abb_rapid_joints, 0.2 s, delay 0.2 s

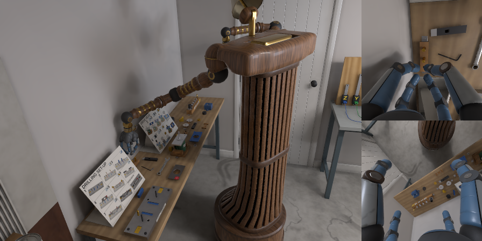R joints 63 104 -77 131 109 -90 25, 498 -230 531, 0 0 -100, 71 71 0, 195, tips 0 -110 179, 109 0 179, 0 109 179, -109 0 179. L joints 6 60 92 89 -55 -85 -17, 480 750 138, 8 6 -99, -18 -98 -7, 22, tips 0 21 179, 20 0 179, 0 -21 179, -20 0 179. Torso joints 526. Base. Camera -1095 1319 1195, 74 -49 -46, -58 -81 -8
T_ROB_R: MoveAbsJ [62.5,104.3,-77.2,131.1,108.9,-90.1,25.1], vmax, fine, tool0;
T_ROB_R: g_MoveTo 195.4;
T_ROB_R: Set_thumb [0.0,-109.6,178.9];
T_ROB_R: Set_index [109.4,0.0,179.0];
T_ROB_R: Set_middle [0.0,109.4,179.0];
T_ROB_R: Set_ring [-109.4,0.0,179.0];
T_ROB_L: MoveAbsJ [5.6,60.1,92.3,89.3,-54.8,-84.9,-16.8], vmax, fine, tool0;
T_ROB_L: g_MoveTo 21.7;
T_ROB_L: Set_thumb [0.0,20.8,179.2];
T_ROB_L: Set_index [20.3,0.4,178.8];
T_ROB_L: Set_middle [0.1,-20.5,178.6];
T_ROB_L: Set_ring [-20.3,0.1,178.5];
Set_torso [525.6];
Set_base [0.0,0.0,0.0];

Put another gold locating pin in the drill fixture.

T_ROB_R: MoveAbsJ [62.5,104.3,-77.2,131.0,109.0,-90.2,25.1], vmax, fine, tool0;
T_ROB_L: MoveAbsJ [7.7,58.3,93.5,82.7,-55.5,-81.6,-14.0], vmax, fine, tool0;
T_ROB_L: g_MoveTo 21.8;
T_ROB_L: Set_thumb [0.0,20.4,178.5];
T_ROB_L: Set_index [21.0,0.4,179.1];
T_ROB_L: Set_middle [0.1,-20.6,178.6];
T_ROB_L: Set_ring [-21.1,0.0,178.8];
